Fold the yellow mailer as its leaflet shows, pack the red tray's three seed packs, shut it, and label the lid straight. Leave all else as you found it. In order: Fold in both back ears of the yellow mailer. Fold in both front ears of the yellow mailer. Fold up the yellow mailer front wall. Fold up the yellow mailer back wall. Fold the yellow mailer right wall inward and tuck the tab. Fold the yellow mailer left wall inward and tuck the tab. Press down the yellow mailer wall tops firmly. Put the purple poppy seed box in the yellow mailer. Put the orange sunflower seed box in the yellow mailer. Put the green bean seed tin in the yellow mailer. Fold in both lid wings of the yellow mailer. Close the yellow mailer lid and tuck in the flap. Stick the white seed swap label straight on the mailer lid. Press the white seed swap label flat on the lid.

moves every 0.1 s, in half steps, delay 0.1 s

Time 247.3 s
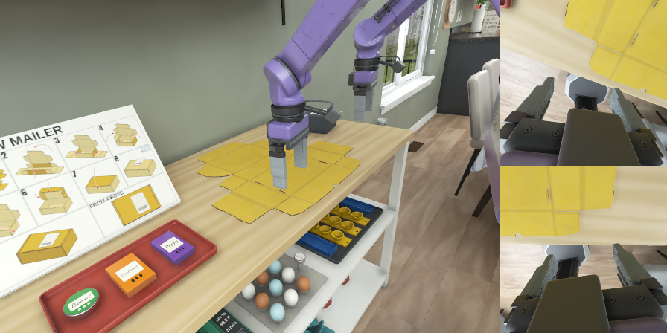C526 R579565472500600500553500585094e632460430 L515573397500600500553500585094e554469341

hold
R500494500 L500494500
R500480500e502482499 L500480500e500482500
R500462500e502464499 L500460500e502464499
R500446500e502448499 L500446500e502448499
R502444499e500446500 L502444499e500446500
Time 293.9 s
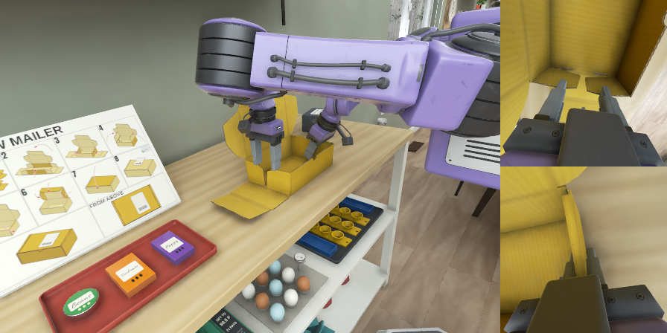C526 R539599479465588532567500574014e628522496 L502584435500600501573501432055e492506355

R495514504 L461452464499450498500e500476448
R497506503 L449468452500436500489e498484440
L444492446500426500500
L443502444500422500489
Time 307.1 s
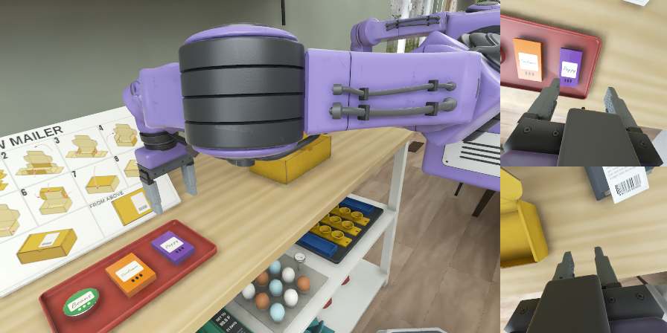C526 R576563508482597518571500570037e670508497 L449579379499600502567499574075e497510311

hold
hold
hold
hold
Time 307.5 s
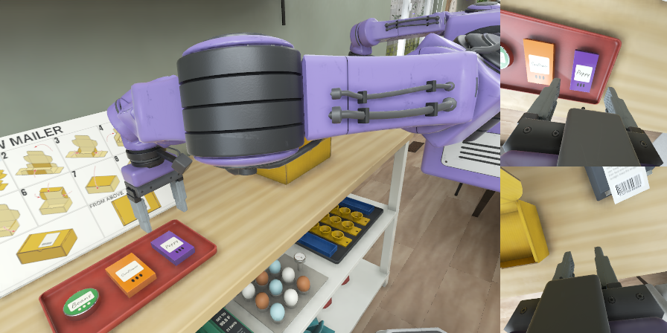C526 R576563508482597518571500570037e670508497 L447581376500600501567500575075e497510310

hold
hold
hold
R502500499 L500500500
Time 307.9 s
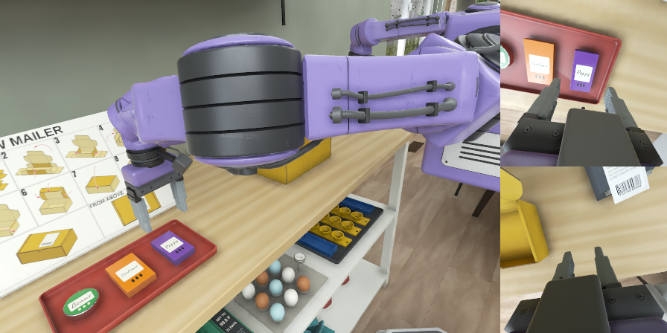C526 R576563508482597518571500570037e670508497 L447581376500600501567500575075e497510310

R504498498
R504498498
hold
hold
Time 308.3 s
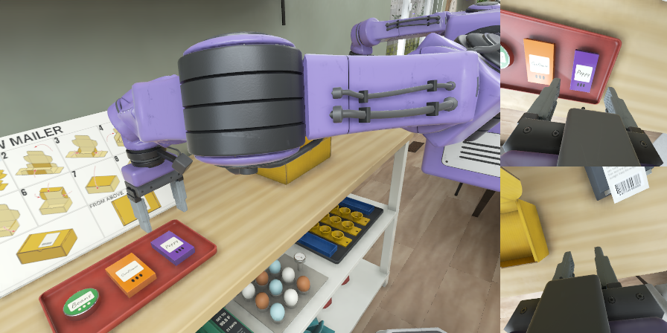C526 R576562507482597518571500570037e670508496 L447581376499600500567500575075e497510311

hold
L500532500
L499564498499500498497
L499588498
L497588499500500500497
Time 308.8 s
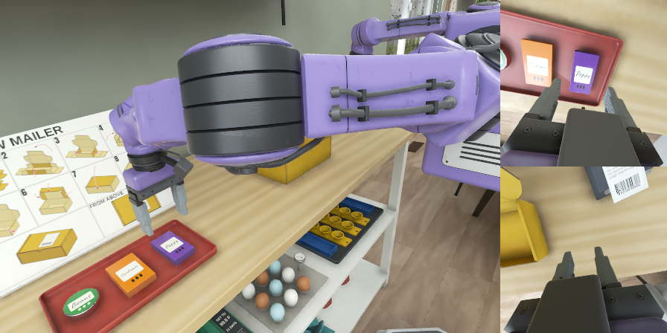C526 R577562507482597518571500570037e670508496 L447585376500600500567500575072e497510311

L497574499
L499558498
L501534497
L502516499
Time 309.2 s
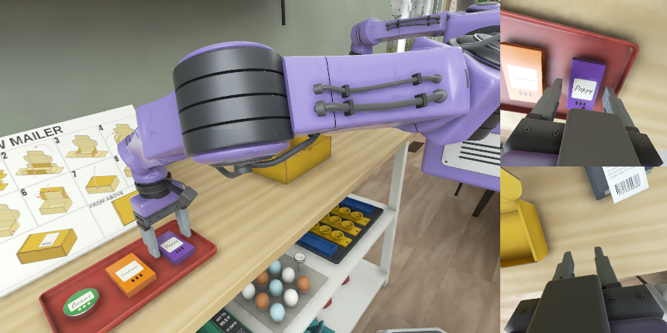C526 R576562507482597518571500570037e670508496 L447600376500600500567500575069e495512316

L500504500
L500500500500500500497
L500500500
hold
